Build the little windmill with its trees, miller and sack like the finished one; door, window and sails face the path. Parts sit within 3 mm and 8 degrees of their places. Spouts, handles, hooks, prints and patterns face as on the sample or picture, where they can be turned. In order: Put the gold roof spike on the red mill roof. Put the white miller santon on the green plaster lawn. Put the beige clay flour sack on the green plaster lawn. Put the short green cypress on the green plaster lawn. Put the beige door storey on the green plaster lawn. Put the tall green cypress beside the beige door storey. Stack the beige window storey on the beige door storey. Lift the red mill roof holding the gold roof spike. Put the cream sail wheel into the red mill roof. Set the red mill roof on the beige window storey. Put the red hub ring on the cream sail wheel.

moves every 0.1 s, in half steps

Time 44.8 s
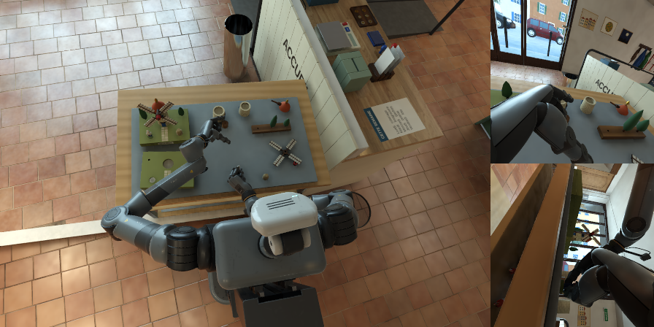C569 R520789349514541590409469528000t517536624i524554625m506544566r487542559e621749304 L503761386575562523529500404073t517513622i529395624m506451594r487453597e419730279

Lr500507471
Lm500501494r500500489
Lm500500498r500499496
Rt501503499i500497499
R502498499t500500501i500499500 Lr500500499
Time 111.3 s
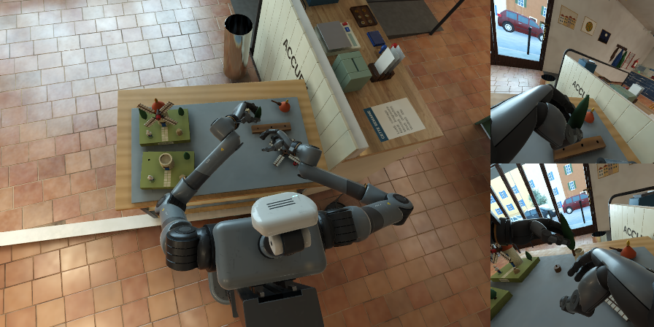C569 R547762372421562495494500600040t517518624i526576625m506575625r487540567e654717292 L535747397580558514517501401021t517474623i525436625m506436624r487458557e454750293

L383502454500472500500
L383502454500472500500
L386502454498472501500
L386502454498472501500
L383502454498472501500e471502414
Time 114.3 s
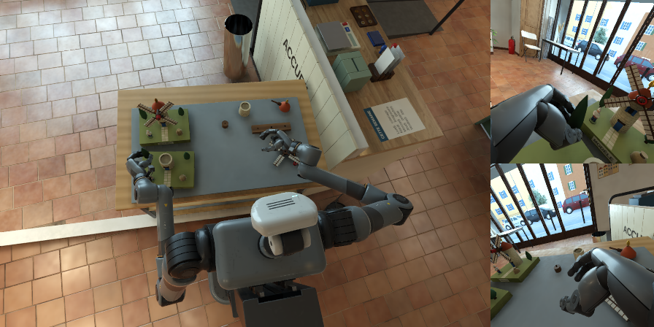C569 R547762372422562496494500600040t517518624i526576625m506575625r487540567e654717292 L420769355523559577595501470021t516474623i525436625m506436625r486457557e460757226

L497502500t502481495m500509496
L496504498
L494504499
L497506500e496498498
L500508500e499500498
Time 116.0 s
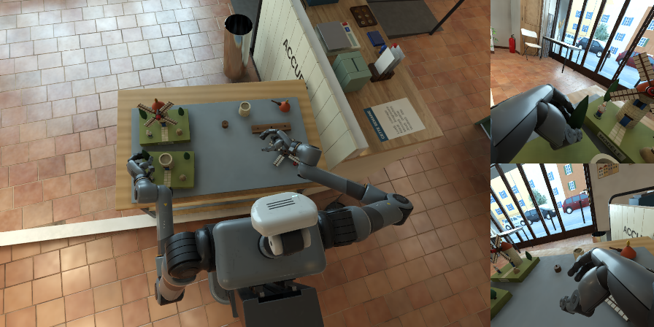C569 R547762372422562496494500600040t517518624i526576625m506575625r487540567e653717292 L418776355524561575595500470021t516474624i525436625m506436625r486457557e459757227

hold
R500500503500504500500t500495500i500505500m500506500 Lt501490498i500505499m500504499
R497502510499508498500t500489500i501511500m500511500 L500498500t499500500i500501500m500500501
R493504518499516498500t500485500i501515500m500515500 Lt499501500i500499500m500499500
R491506525500522500500i501511500 Lt500501500i500498500m500498500
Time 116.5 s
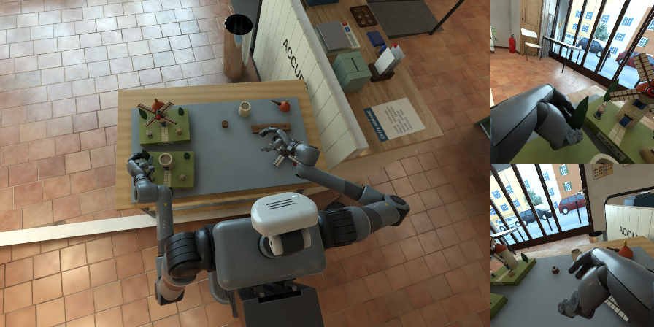C569 R547762375422562500500500600059t517509624i527585625m506585625r487540567e652722291 L418776355524561575595500470024t516476624i525436625m506435626r486457557e459757227

R489510531499530498500 Lt500501499m500498499
R485510537500534497500 L499498498t500502500i500497500m500497500
R485510539499536498500 L498496494t500508500i501491500m500491500r500501504
R485512539499538498500 L497490490t501507500i501491500m500491500r500501505
R483512541500538497500 L494478479t501504500r500501505
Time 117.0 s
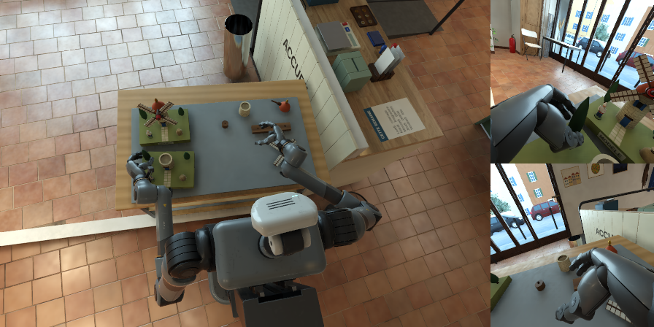C569 R543766385426564523531501595072t517502624i528591625m506591625r487540567e637743289 L418774354524561575595500470038t516482624i526427625m506427625r487458560e459756226

R483510541500536497500e428554515 L492466471r500501505
R482510539500536500500e430544521 L490460467t500499500r500501505
R482512539500536500500 L491460469r500501504
R483512541499536498500 L494470479
R482510542499536498500 L497480490
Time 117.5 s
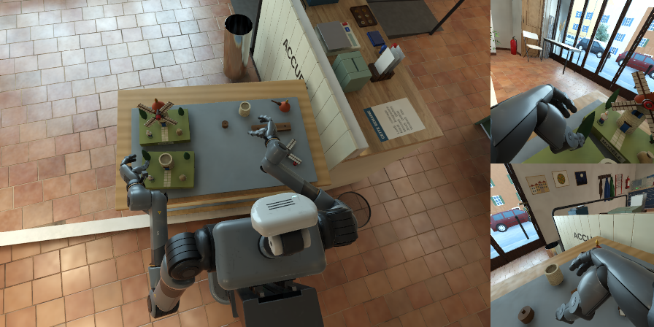C569 R539769397440565547562501579072t517502624i528591625m506591625r487540567e617756295 L416765346524561576595500470041t517482624i526425625m506424625r487459566e456752219

R481512540499536498500 L499490496
R481512540499536498500
R483512541499536498500e425500540
R482510542499536498500e427494544
R482510542499536498500e423488544
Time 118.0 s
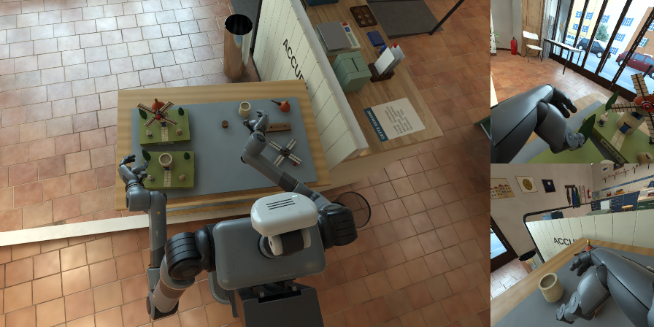C569 R534772409459566563585501553072t517502624i528591625m506591625r487540567e596758304 L415764346524561576595500470041t517482624i526425625m506424625r487459566e456751218

R482512539499536498500e423484542
R484510535500532497500
R486508528499526498500
R490504520499518498500
R496502511499508498500
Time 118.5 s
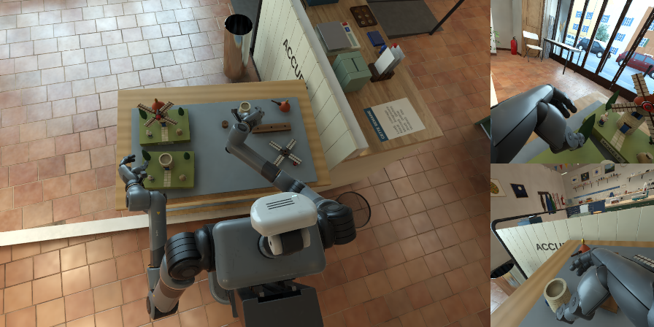C569 R531774418479567571596500528072t517502624i528591625m506591625r487540567e579753314 L415764346524561575595500470041t517482624i526425625m506424625r487459566e456751218

R501500504500504500500
hold
L500500500
hold
hold
R496506505
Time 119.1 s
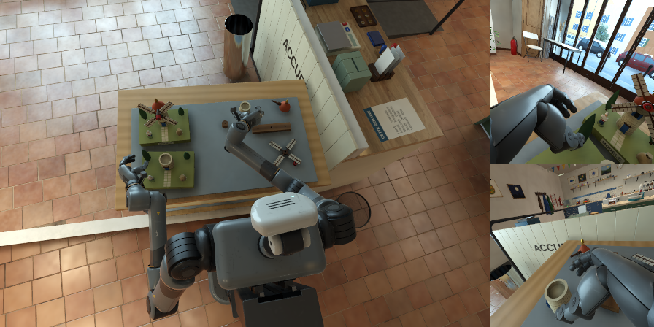C569 R531774419480567572596500527072t517502624i528591625m506591625r487540567e578752314 L415764346524561575595500470041t517482624i526425625m506424625r487459566e456751218

R495514514
R491522525500498500500
R489528531
R489528529
R491522525t500503500i500498500m500497500
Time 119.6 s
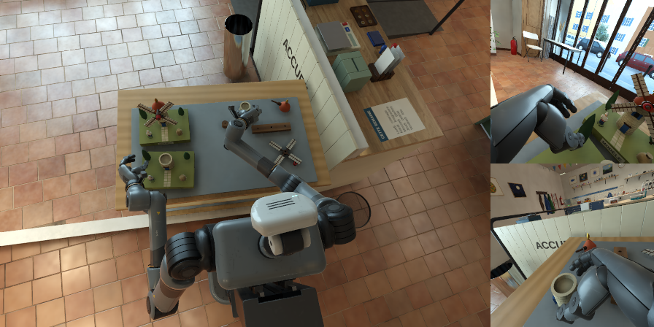C569 R529780425480567571596500527072t517502624i528591625m506591625r487540567e573749318 L415764346524561575595500470041t517482624i526425625m506424625r487459566e456751218

R494514515t500505500i500496500m500495500
R498506507i500496500m500495500
R501502502t500505500i500496500m500495500
Rt500504500i500496500m500495500
Rt500504500i500496500m500495500
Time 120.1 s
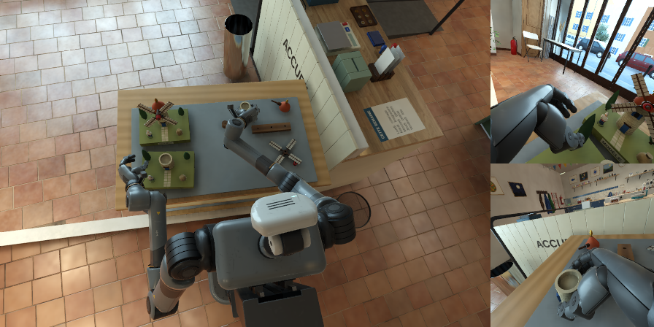C569 R528783427480567571596500527060t517509624i527586625m506584625r487540567e571747319 L415764346524561576595500470041t517482624i526425625m506424625r487459566e456751218

Rt500504500i500495500m500495500
Rt500504500i500495500m500495500
Rt500504500i500495500m500495500
Rt500504500i500495500m500501500
Rt500499500i500495500
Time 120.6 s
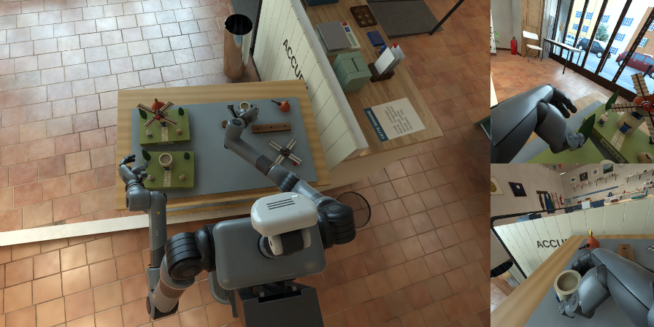C569 R528783427480567571596500528050t517512624i526579625m506580625r487540567e571747319 L415764346524561576595500470041t517482624i526425625m506424625r487459566e456751218

Rt500501500i500499500m500499500
Rt500508499i500496499m500494499r500500499
R500494500t501517498i499493499m500490498r500500497
R500488500t501522496i499490498m500489497
R500478500t502521497r500500497
R500472500t502522496i499489498m500488497r500500497
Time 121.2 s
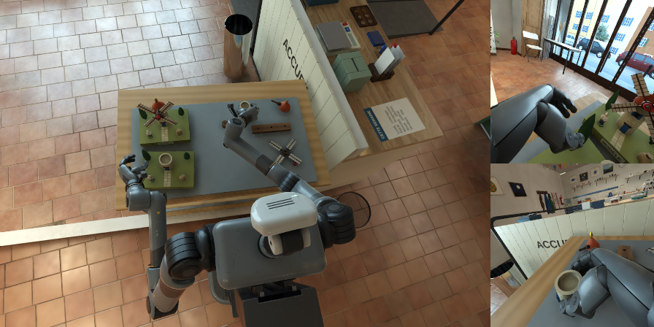C569 R528780427480567571596500527047t516514623i526577624m506578624r487540564e572747319 L415764346524561575595500470041t517482624i526425625m506424625r487459566e456751218

R500474500r500500497
R502482499r500500497
Rr500500497
R500498500
Rr500501498
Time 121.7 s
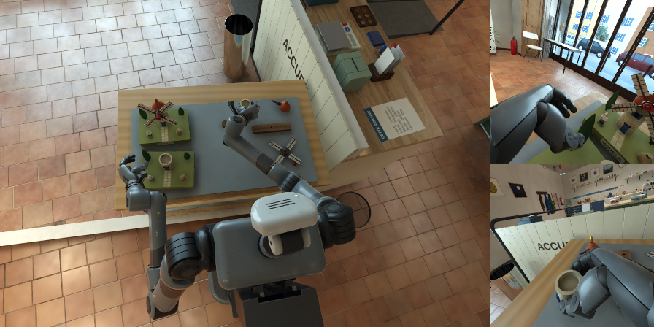C569 R528776428480567571596500527047t516514623i526577624m506578624r487540559e572747320 L415764346524561575595500470041t517482624i526425625m506424625r487459566e456751218

hold
hold
R499492498500496500500t503522497r500501499
R498484497500492500500
R496472495500484500500
R494460492500478500500t503522496r500501499e539510498
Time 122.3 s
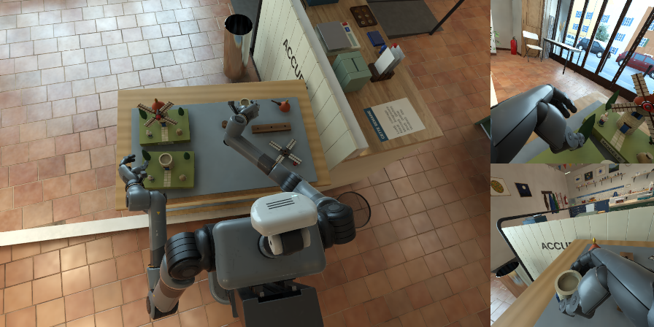C569 R527773427475567570594500534047t517514624i526577624m506578624r487542557e575748319 L415764346524561575595500470041t517482624i526425625m506424625r487459566e456751218

R494446489502470499500e559504507
R490436487502464499500e569494515
R487436487499462498500e561492513
R486438485499462498500e547494509
R482444483500464500500e538496503
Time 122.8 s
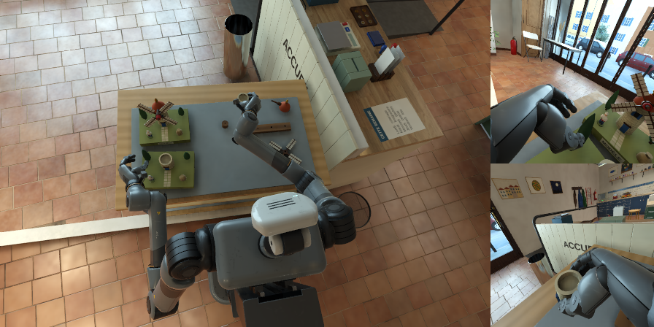C569 R523757423455568558578499562047t517514624i526577624m506578624r486543556e590748321 L416764346524561575595500470041t517482624i526425625m506424625r487459566e456751218

R476452478500464500500
R464468470500462500500
R456482463500462500500
R450492458500464500500
R443496453499462498500e514498499
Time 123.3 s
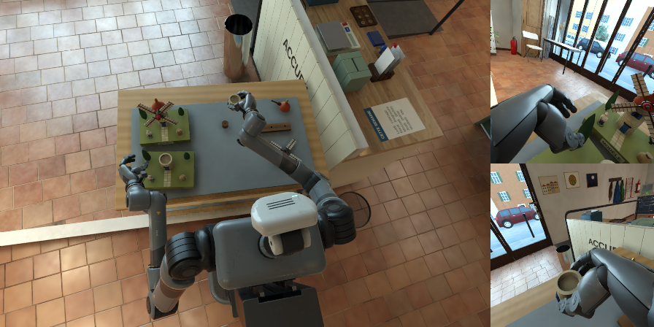C569 R512750414438568539552499585047t517514624i526577624m506578624r486543556e596748321 L415764346524561575595500470041t517482624i526425625m506424625r487459566e456751218

R443498453499462498500e515494503
R444498454500462500500e511494504
R443500453500464500500e506494505
R443498453500464500500
R442498454500462500500
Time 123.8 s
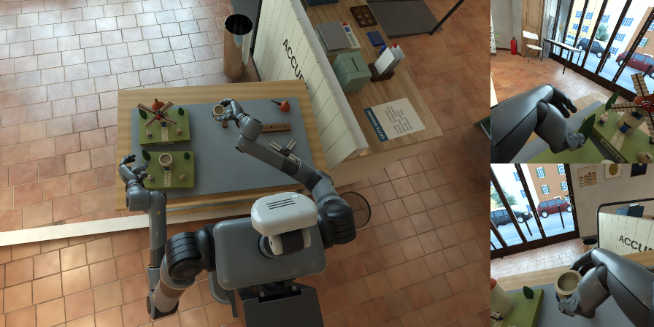C569 R496750400429569515519499598047t517514624i526577624m506578624r486543556e599746322 L415764346524561575595500470041t517482624i526425625m506424625r487459566e456751218

R443498456500462500500
R442498454499462498500
R443498453499462498500
R442500451500462500500e492476526
R442498454500462500500
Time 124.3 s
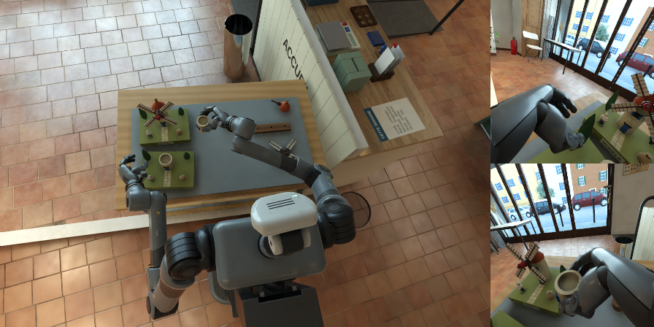C569 R480750386429569488483499598047t517514624i526577624m506578624r486543556e597741327 L415764346524561575595500470041t517482624i526425625m506424625r487459566e456751218

R440498455500464500500
R439498454500464500500
R440498453499462498500
R440498453499462498500e467460533
R440498453500462500500e464452535
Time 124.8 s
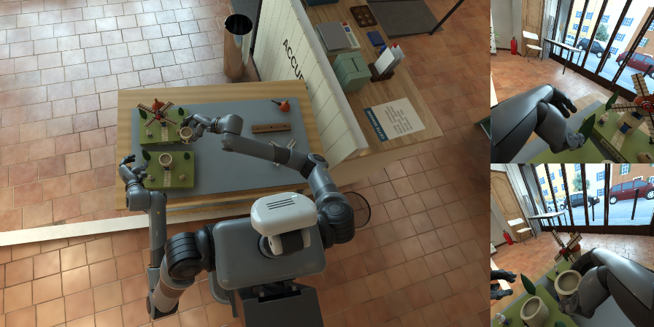C569 R463750372438570464449500586047t517514624i526577624m506578624r486543556e589733335 L415764346524561575595500470041t517482624i526425625m506424625r487459566e456751218

R443498456500464500500e458454530
R444500457500464500500
R445504459499462498500
R448506462499462498500
R453508466500464500500
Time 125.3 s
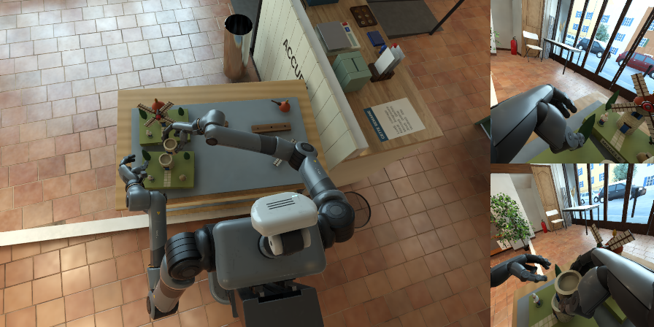C569 R448751360455570444422500563047t517514624i526577624m506578624r486543556e574722341 L415764346524561575595500470041t517482624i526425625m506424625r487459566e456751218

R460514471500470500500t501522496i499489499m500489498
R468520475500474500500
R479522483500482500500
R490522490500490500500
R498516497
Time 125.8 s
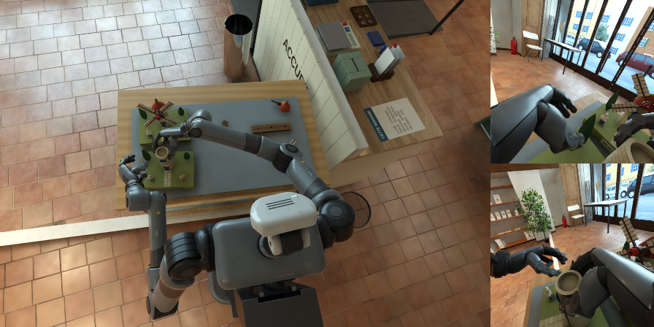C569 R441757354468570436411501545047t516514624i526577625m506578625r486543556e560720337 L415764346524561576595500470041t517482624i526425625m506424625r487459566e456751218

R500512500
hold
hold
hold
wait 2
R501500502
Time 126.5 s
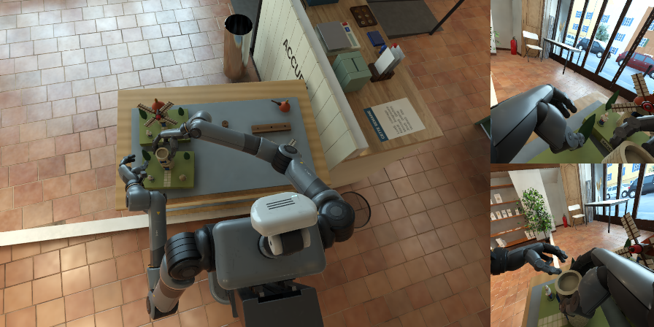C569 R441758354468570436411501545047t516514624i526577625m506578625r486543556e560721337 L415764346524561575595500470041t517482624i526425625m506424625r487459566e456751218

R502500503
R502504503
R502508503
R501510502
R500510500
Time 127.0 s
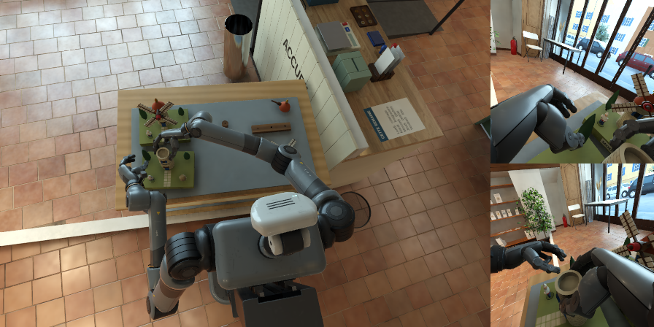C569 R441760355468570436411501545047t516514624i526577625m506578625r486543556e559721336 L415764346524561575595500470041t517482624i526425625m506424625r487459566e456751218

R500510497500502500500
R502508499
R500504500t503522496m500488497
hold
hold
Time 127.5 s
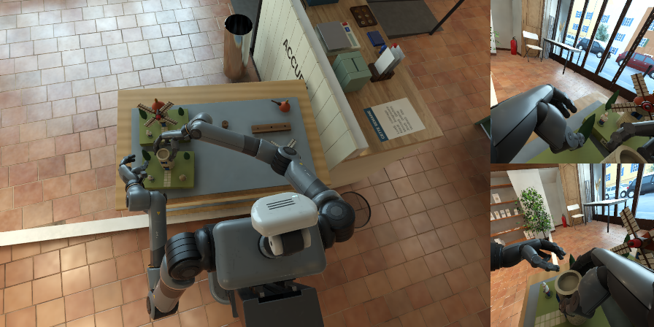C569 R441762354468570436411501546047t517514624i526577625m506578625r486543556e559722336 L415764346524561576595500470041t517482624i526425625m506424625r487459566e456751218

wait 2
Rt501511499i500494499m500494499
Rt499500500i500499500m500499500
R501498502t500499500i500501500m500501500
Rt500499500i500502500m500502500
Rt500499500i500503500m500503500
Rt500498500i500503500m500503500
R501496502t500493500i501508500m500508500r500499504
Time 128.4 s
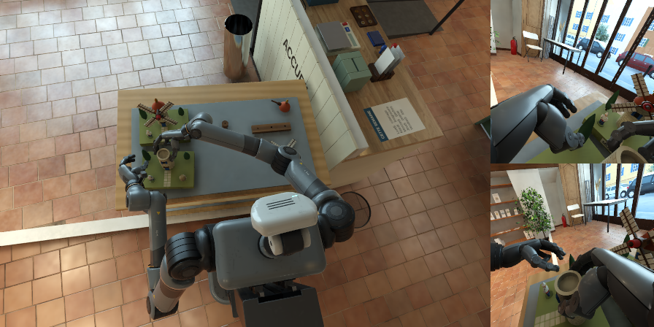C569 R441761354468570436411501546054t516510624i527581625m506581625r486543557e559722336 L415764346524561576595500470041t517482624i526425625m506424625r487459566e456751218

R504490505t500492500i501509500m500508500r500499505
R509480515t500495500r500499505
R514470525t500499500i500502500r500499505
R526460533500506497500t500498500i500503500m500503500r500499505
R539456538500510497500r500499504
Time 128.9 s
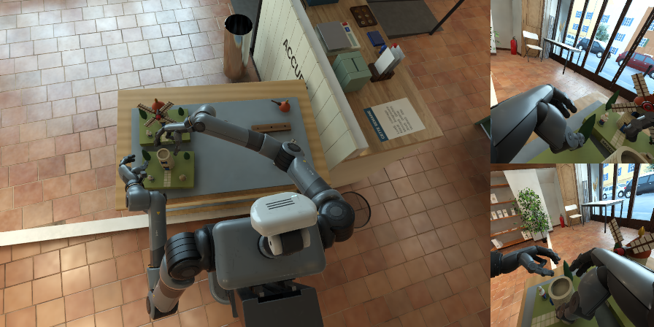C569 R445754361467570437412502548069t516503624i527589625m506590625r487541565e562720338 L415764346524561576595500470041t517482624i526425625m506424625r487459566e456751218

R559462543502518496500e568488529
R573470545501524494500r500500501
R588480545501530494500
R598490548501532492500
R604496549501532492500
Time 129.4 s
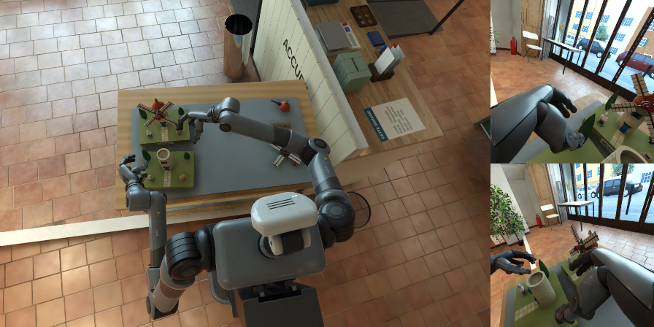C569 R468748374456574449428505569072t516502624i528591625m506591625r487540566e586718344 L415764346524561576595500470041t517482624i526425625m506424625r487459566e456751218

R606498552499532493500
R609500552499532493500e593494486
R609500552501532492500e586488484
R609500552502532493500
R606500552502530493500
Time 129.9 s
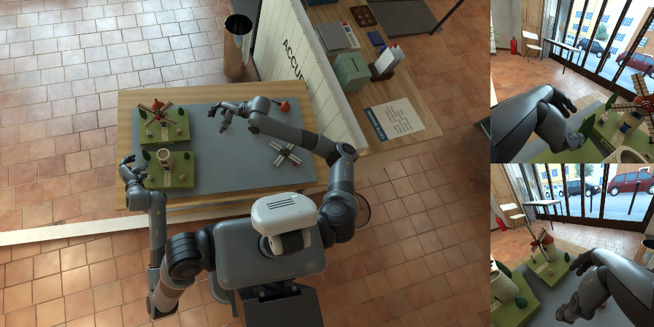C569 R498748390447577465454508588072t516502624i528591625m506591625r487541566e611717339 L415764346524561575595500470041t517482624i526425625m506424625r487459566e456751218

R607500554501530492500
R607500554501532492500
R607500554501532492500
R607500554501532492500e550480474
R608500555501532492500e548478473
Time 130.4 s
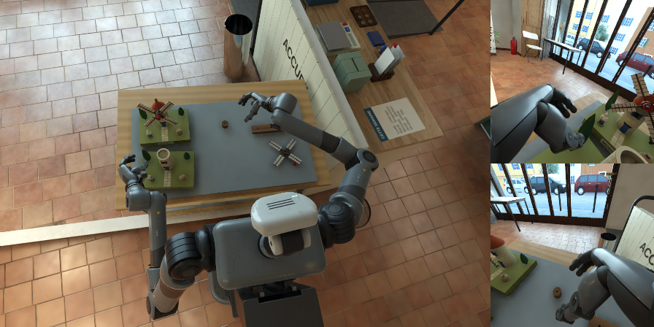C569 R527748405445582483483509598072t516502624i528591625m506591625r487541566e628714332 L415764346524561576595500470041t517482624i526425625m506424625r487459566e456751218

R607500554501532492500e538480478
R607500554501534492500
R606500552501534492500
R607500554504532492500
R606500555504532492500
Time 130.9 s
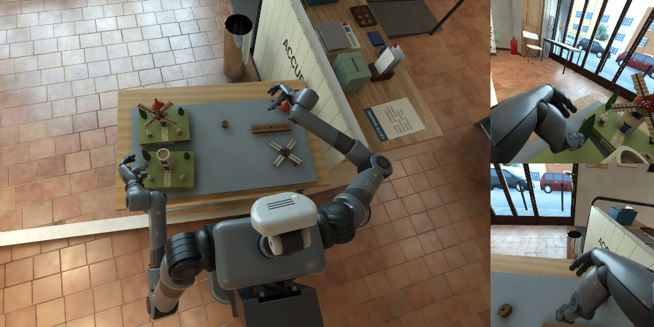C569 R557748421448586501515508599072t516502624i528591625m506591625r487541566e637710325 L415764346524561576595500470041t517482624i526425625m506424625r487459566e456751218

R603504552501532492500e514488489
R595512548501532492500e509490493
R579532540501534492500
R564554534501534492500
R544580521504534492500
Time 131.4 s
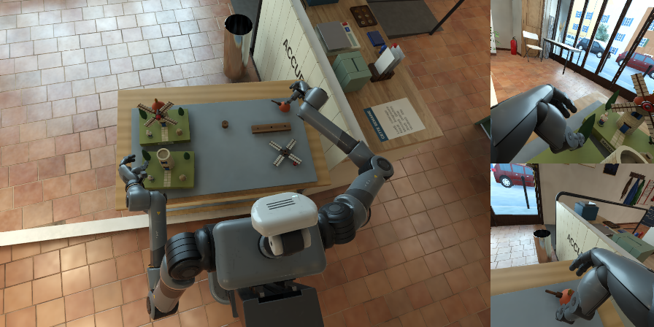C569 R580756433458589517545504589072t516502624i528591625m506591625r487541566e638711324 L415764346524561576595500470041t517482624i526425625m506424625r487459566e456751218

R528598514504534492500
R519594508502532493500
R513580507502526493500e469540506
R508556504501518494500
R504530502500510497500
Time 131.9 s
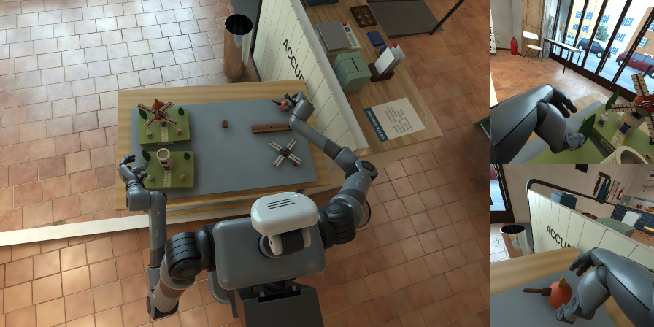C569 R585777435468591527565500576072t516502624i528591625m506591625r487541566e631722325 L415764346524561575595500470041t517482624i526425625m506424625r487459566e456751218

R503512500
hold
hold
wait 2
R497506502
R494516505
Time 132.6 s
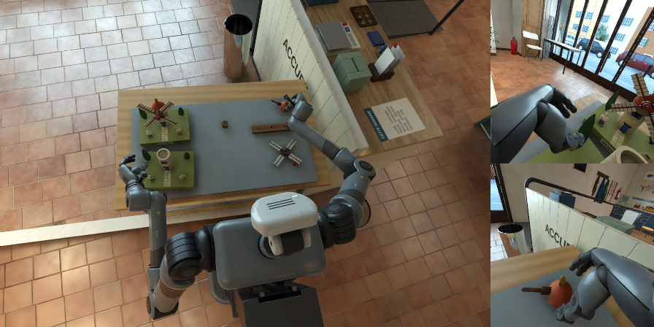C569 R585779435469591527566500575072t516502624i528591625m506591625r487541566e630724325 L415764346524561576595500470041t517482624i526425625m506424625r487459566e456751218

R490530510
R487542513
R487540510
R491530507t501502500i500498500m500497500
R494518505t501504500i500496500m500495500
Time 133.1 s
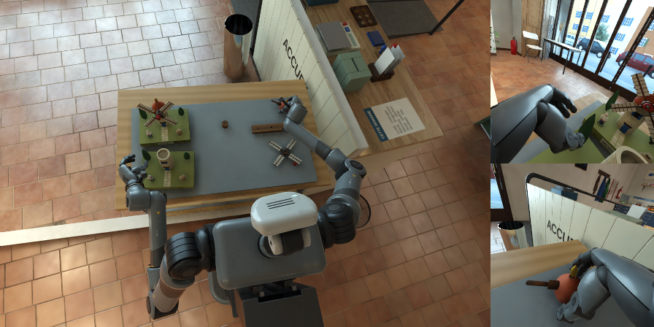C569 R582789438469591527565500576070t517503624i528590625m506590625r487541566e623728327 L415764346524561575595500470041t517482624i526425625m506424625r487459566e456751218

R497508502501500502500
Rt500504500i500496500m500495500
R500504500t500504500i500496500m500495500
Rt500504500i500496500m500495500
Rt500504500i500496500m500495500
